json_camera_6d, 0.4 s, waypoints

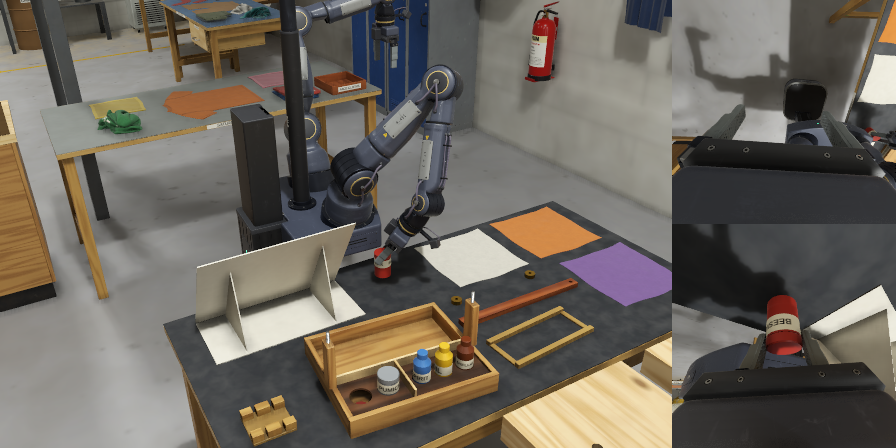R 133 89 1851, -50 64 58, -35 47 -81, 48. L 170 -564 2231, 4 88 48, 40 42 -81, 110. Base. Camera 1060, -4 -88 -48
{"right": {"position": [0.133, 0.089, 1.851], "rotation": [0.792, 0.611, 0.009, -0.351, 0.467, -0.811], "gripper": 0.048}, "left": {"position": [0.170, -0.564, 2.231], "rotation": [0.915, -0.225, 0.335, 0.401, 0.422, -0.813], "gripper": 0.110}, "base": [0.000, 0.000, 0.000]}

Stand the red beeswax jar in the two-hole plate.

{"right": {"position": [0.114, 0.102, 1.695], "rotation": [0.828, 0.550, 0.111, -0.206, 0.482, -0.852], "gripper": 0.046}, "left": {"position": [0.170, -0.564, 2.231], "rotation": [0.915, -0.226, 0.334, 0.401, 0.422, -0.813], "gripper": 0.110}, "base": [0.000, 0.000, 0.001]}
